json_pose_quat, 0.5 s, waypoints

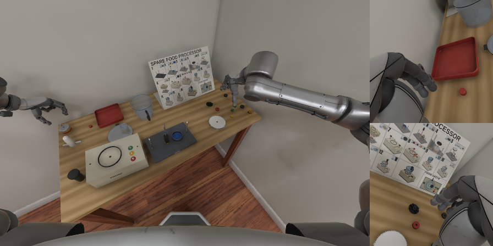R 641 -201 244, 0 0 -100, 98 20 0, 104, tips 9 -10 133, 25 112 135, 6 113 135, -11 113 131. L 592 646 144, -1 -4 -100, -87 50 -1, 62, tips 12 -12 135, 26 -90 136, 7 -90 136, -11 -43 71. Base. Head 0 52. Camera 131 2 687, 62 0 -79, 0 -100 0
{"right": {"position": [0.641, -0.201, 0.244], "rotation": [0.001, 0.634, 0.773, -0.001], "gripper": 0.104, "thumb": [0.009, -0.010, 0.133], "index": [0.025, 0.112, 0.135], "middle": [0.006, 0.113, 0.135], "ring": [-0.011, 0.113, 0.131]}, "left": {"position": [0.592, 0.646, 0.144], "rotation": [0.015, 0.502, -0.864, 0.013], "gripper": 0.062, "thumb": [0.012, -0.012, 0.135], "index": [0.026, -0.090, 0.136], "middle": [0.007, -0.090, 0.136], "ring": [-0.011, -0.043, 0.071]}, "base": [0.000, 0.000, 0.000], "head": [0.001, 0.901]}

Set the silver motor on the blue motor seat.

{"right": {"position": [0.641, -0.201, 0.243], "middle": [0.007, 0.113, 0.135]}, "left": {"position": [0.599, 0.707, 0.119], "rotation": [-0.005, 0.521, -0.854, 0.005], "thumb": [0.012, -0.012, 0.134], "ring": [-0.011, -0.044, 0.071]}, "base": [0.000, 0.000, 0.001]}
